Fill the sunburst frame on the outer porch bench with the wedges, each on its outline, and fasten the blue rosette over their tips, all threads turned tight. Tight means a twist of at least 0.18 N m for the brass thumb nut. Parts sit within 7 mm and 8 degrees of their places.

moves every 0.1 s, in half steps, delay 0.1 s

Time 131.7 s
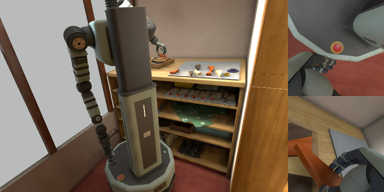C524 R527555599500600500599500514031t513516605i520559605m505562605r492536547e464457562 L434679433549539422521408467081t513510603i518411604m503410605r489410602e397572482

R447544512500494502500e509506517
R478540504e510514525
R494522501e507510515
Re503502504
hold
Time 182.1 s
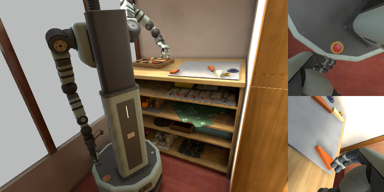C524 R535555556487598488566500425042t513512605i520566605m506566606r492533556e473456577 L410679434549539422521408467081t513510603i518411604m503410605r489410602e373573483

R556528405495488504500
R541544431496490501500
R523552462
R508542485
R499520496
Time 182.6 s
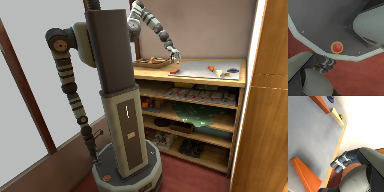C524 R547563536485597484573500432042t513512605i520566605m506566606r492533556e492465581 L411679434549539422521408467081t513510603i518411604m503410605r489410602e373573483

hold
hold
hold
R502500499
R502504499t500502500i500498500m500497500
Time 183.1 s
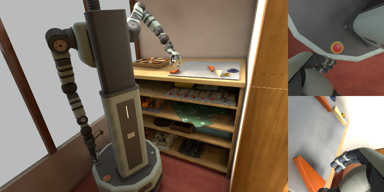C524 R547566535485598484573500432042t513512605i520566605m506566606r492533556e494467582 L410679434549539422521408467081t513510603i518411604m503410605r489410602e373572483

R500522497t500505500i500495500m500494500
R497544497501502502500
R499550498t500505500i500495500m500494500
R500542497500502500500t500505500i500495500m500494500
R500522497t500505500i500495500m500494500
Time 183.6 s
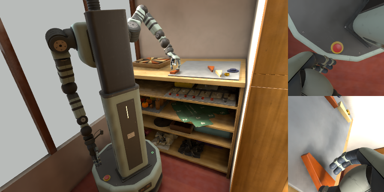C524 R547574535484597484572500431032t513516605i520561605m506560606r492533556e498472584 L410679434549539422521408467081t513510603i518411604m503410605r489410602e373572483

Rt499505500i500495500m500494500
Rt500501500i500495500m500499500
Ri500495500
Rt500500499i500494500m499499499
Rt500506499i500499500m499496499
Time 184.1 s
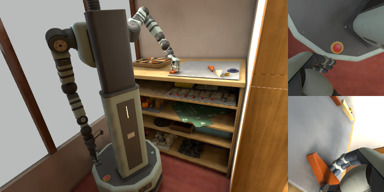C524 R547577535485597484572500431024t513519605i520555606m506557606r492533556e500474584 L410679434549539422521408467081t513510603i518411604m503410605r489410602e373573483

Rt500511498i500498499m500495498r500500499
R499494498t501516497i499497498m500493498r500500497
R499472498i499495498m500493497
R498444501500496500500
R493418519500482500500m499492497r500500498
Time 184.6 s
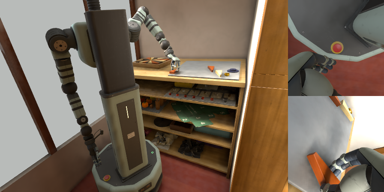C524 R547575536485597484572500431022t513520605i520554605m506556606r492533553e499473584 L410679434549539422521408467081t513510603i518411604m503410605r489410602e373573483

R488408542500466500500r500500498
R482424565500448500500
R479452581500436500500r500500498
R479476586498430501500
R480490585498430501500r500500498
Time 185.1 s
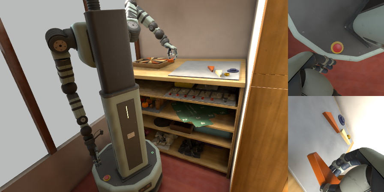C524 R544556548491598480592500460022t513520605i520554605m505555606r492533551e477459579 L410679434549539422521408467081t513510603i518411604m503410605r489410602e373573483

R480498585500430500500
R479500586500430500500
R477500585500430500500r500501499
R477498585500430500500
R480498585500430500500
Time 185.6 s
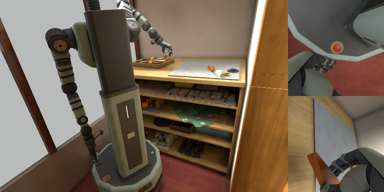C524 R539555571506597478597500524022t513520605i520554605m505555606r492534549e465457576 L410679434549539422521408467081t513510603i518411604m503410605r489410602e373572483

R480500585500430503500
R480500582500430503500r500501499
R480500582500430500500
R480500582500430500500
R480500582500428500500
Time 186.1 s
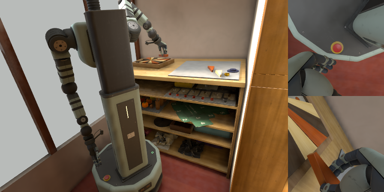C524 R534555594517597486563500577022t513520605i520554605m505555606r492535547e470453573 L410679434549539422521408467081t513510603i518411604m503410605r489410602e373573483

R482500581500428500500
R482500581500430500500
R482498581500430500500
R480498582500430500500
R480500582500428500500
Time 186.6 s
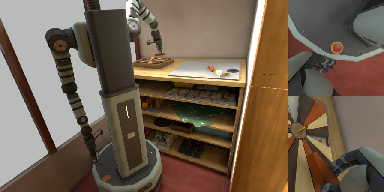C524 R529555617522597499504500600022t513520605i520554605m505555606r492535547e486452573 L410679434549539422521408467081t513510603i518411604m503410605r489410602e373573483

R482504581500428500500
R483512582498430501500
R482524578498434501500
R488536554500454500500
R493542529503474500500
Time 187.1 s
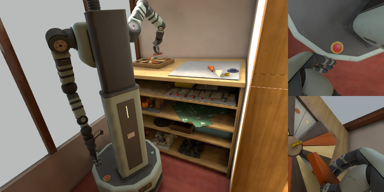C524 R524558640518598512443501582022t513520605i520554605m505555606r492535547e501465579 L410679434549539422521408467081t513510603i518411604m503410605r489410602e373573483

R496526511503490500500
R498508501
hold
R499498496500500500500
hold
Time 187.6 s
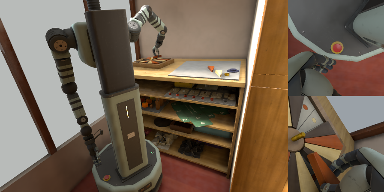C524 R523564644517597515434500575022t513520605i520554605m505555606r492535547e505472581 L410679434549539422521408467081t513510603i518411604m503410605r489410602e373573483

hold
R500502500503496497500
R497506500506492495500
R496510498506494492500
R496512495508498491500t500514496r499501500
R494508492
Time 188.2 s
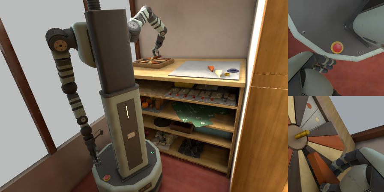C524 R523565645519596518431500572022t513520605i520554605m505555606r492535547e505473582 L410679434549539422521408467081t513510603i518411604m503410605r489410602e373573483

R489502491503500497500
R489498491
R491498489
R495498494495500507500
R497500497491500511500
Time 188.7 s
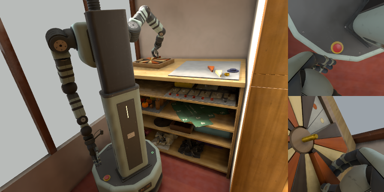C524 R521567643522595521431500572021t513520605i520554605m505556606r491536547e502472583 L410679434549539422521408467081t513510603i518411604m503410605r489410602e373573483

R502500499
R500498497497500503500
hold
hold
R500498497
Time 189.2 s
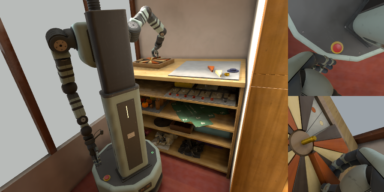C524 R521567643517597516431500572021t513520605i520554605m505556606r491536547e504473582 L410679434549539422521408467081t513510603i518411604m503410605r489410602e373573483

hold
hold
R502498496
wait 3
Rt500507499i500497499m500496499
R499496498t499500500i500499500m500499500
Rt500499500i500501500m500501500
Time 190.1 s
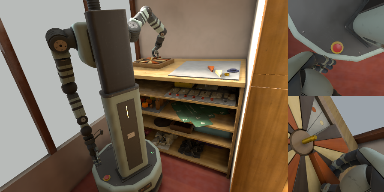C524 R521567643517597516431500572022t513520605i520554605m505556606r491536547e505474582 L410679434549539422521408467081t513510603i518411604m503410605r489410602e373573483

hold
Rt500500499i500502500m500501500
Rt500499500m500501500
Rt500495500i500505500m500506500
Rt500493500i500509500m500509499r500499504
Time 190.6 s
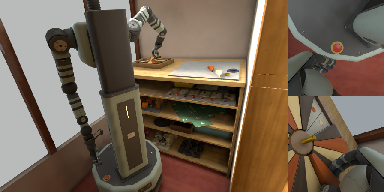C524 R521567643517597516431500572026t513518605i520556605m505558606r491536547e505473582 L410679434549539422521408467081t513510603i518411604m503410605r489410602e373573483

Rt500491500i500512500m500510499r501498505
Rt500495500r501498506
hold
Rr500499503
Rr500500502
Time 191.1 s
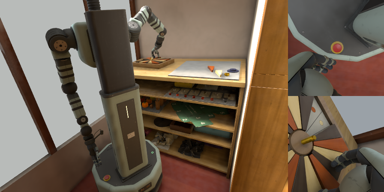C524 R521567643517597516431500572046t512510605i520568605m505569605r492534554e505473582 L410679434549539422521408467081t513510603i518411604m503410605r489410602e373573483

hold
R502484496
R502460493500502500500
R515444477498514501500
R538442452500532503500
R561454427498550504500
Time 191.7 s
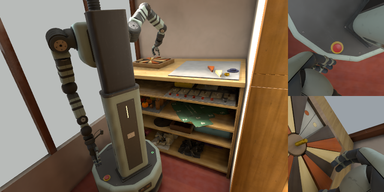C524 R523559640518597514436500577046t512510605i520569605m505569605r492534555e503468580 L410679434549539422521408467081t513510603i518411604m503410605r489410602e373573483

R574472411498560504500
R579488404498564504500
R580496403498566504500
R583496403500566506500
R583496403500566506500
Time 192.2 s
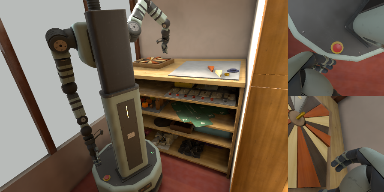C524 R544554616518598503487500599046t512510605i520569605m505569605r492534555e503457572 L410679434549539422521408467081t513510603i518411604m503410605r489410602e373573483

R582498402500566506500
R582498402501566504500
R582496402503566503500
R580496403504566505500
R580496403504566505500e518520509
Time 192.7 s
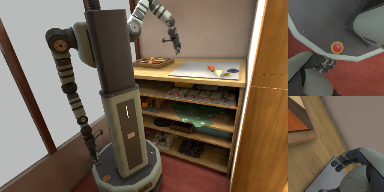C524 R565554591511599495546500589046t512510605i520569605m505569605r492534555e508455567 L410679434549539422521408467081t513510603i518411604m503410605r489410602e373573483

R582498402504566505500e519530516
R582498402504566502500
R582496402507566502500
R582496402507566502500e539526493
R582496402507566502500e538540502
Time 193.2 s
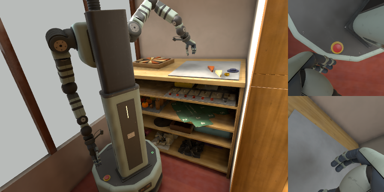C524 R587554566503600495589500546046t512510605i520569605m505569605r492534555e515460567 L410679434549539422521408467081t513510603i518411604m503410605r489410602e373573483

R582498402506566500500e541542499
R580500403506566500500e546546492
R574512408507562499500e550556491
R566530418506556498500e550568491
R549544440503542497500e542564491
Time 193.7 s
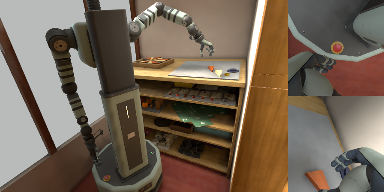C524 R606556543499600498600501494046t512510605i520569605m505569605r492534555e527472566 L410679434549539422521408467081t513510603i518411604m503410605r489410602e373573483

R525550468502522499500e530554493
R507540489502508499500e516528494
R499518496e506512498
hold
hold
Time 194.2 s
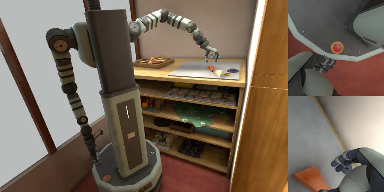C524 R613566535500600500597500474046t512510605i520569605m505569605r492534555e534483564 L410679434549539422521408467081t513510603i518411604m503410605r489410602e373573483

hold
hold
hold
R497498500
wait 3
R499524493500506500500t500504500i500496500m500497500
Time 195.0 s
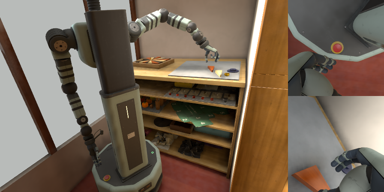C524 R613566535500600500597500474046t512510605i520569605m505569605r492534555e534483564 L410679434549539422521408467081t513510603i518411604m503410605r489410602e372573483

R501548489500510500500t500505500i500495500m500495500
R501554492500508500500t500505500i500495500
R500544494t500505500i500495500m500495500
R497524497t500504500i500495500m500495500
Rt500504500i500495500m500495500
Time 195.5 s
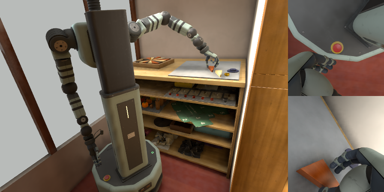C524 R614576534500600500595500469036t513515605i520563605m505563605r492534555e537488563 L411679434549539422521408467081t513510603i518411604m503410605r489410602e372573483

Rt500505500i500495500m500495500
Rt500500499i500499500m500495500
Rm500495500
Rt500503500i500498500m501500500
Rt501509499i499495499m500499499r500500499
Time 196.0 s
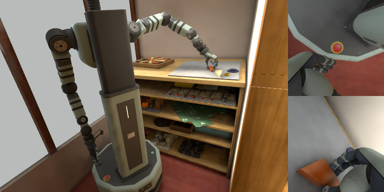C524 R613577534500600500595500469029t512516604i520560606m505557605r492534555e537488563 L410679434549539422521408467081t513510603i518411604m503410605r489410602e372573483

R500492500t501514498i499494499m500498499r500500497
R500472500t501514497i499493498m500495498
R496446501
R482420510500496500500i499492498r500500498
R467408523500490500500r500500498
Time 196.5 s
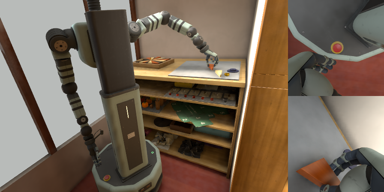C524 R613572534500600500595500469026t512519604i520559605m506557605r492534552e535485564 L411679434549539422521408467081t513510603i518411604m503410605r489410602e372573483

R441420545500480500500r500500498
R418444564500472500500
R404470576500468500500r500500498
R401490578500466500500
R400498580498466501500
